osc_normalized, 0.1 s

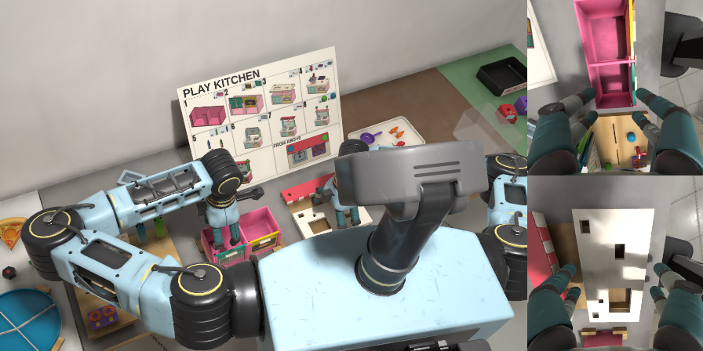R 415 -119 34, 0 0 -100, -97 -23 0, 102, tips 19 -59 131, 19 59 131, -19 59 131, -19 -59 131. L 366 171 115, 4 -1 -100, -99 -16 -3, 51, tips 19 34 131, 19 -33 131, -19 -33 131, -19 32 131. Base. Camera -221 255 1109, 58 -16 -80, -18 -98 7

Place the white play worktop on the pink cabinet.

[-0.003, 0.000, -0.007, 0.000, 0.000, 0.000, -0.66, 0.000, 0.016, 0.000, 0.000, -0.016, 0.000, 0.000, -0.016, 0.000, 0.000, 0.016, 0.000, 0.111, 0.090, 0.003, 0.001, 0.006, -0.070, -0.04, 0.000, 0.000, 0.000, 0.000, 0.000, 0.000, 0.000, 0.000, 0.000, 0.000, 0.000, 0.000, 0.000, 0.000, 0.000]
